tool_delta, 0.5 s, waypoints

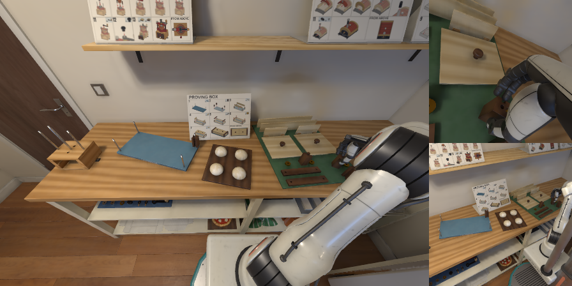R 695 601 508, 0 100 1, 49 -1 87, 48, tips 21 32 176, 33 101 178, 8 102 178, -14 57 94, -30 56 84. Base. Head 0 44. Camera 1563, 0 69 72, 100 0 0

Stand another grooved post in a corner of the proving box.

R500500503500500499492t500504500i500496500m500496500r500500499l500500500 B500500500 E503500
